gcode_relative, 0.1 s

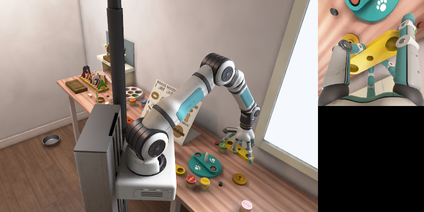R 546 358 139, 0 0 -100, 81 58 0, 53, tips 0 -35 146, 99 -32 141, 19 28 146, -20 28 146, -94 -31 144. Base. Camera 93 -645 1004, 1 85 -52, 100 1 4

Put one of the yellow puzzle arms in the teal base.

G91 G1 X-23.3 Y0.9 Z0.9 A0.2 B0.1 C-0.2 S38.8
